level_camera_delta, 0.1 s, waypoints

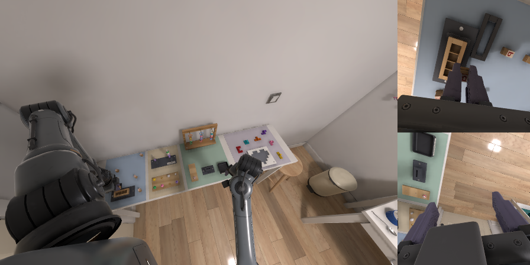R 180 664 176, 0 100 0, 66 0 -75, 94. L -515 880 196, -6 100 -2, -37 0 93, 14. Base. Camera 964, 0 82 57, 100 0 0

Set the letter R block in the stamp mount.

R500500500 L526506486499512501486 B500500500
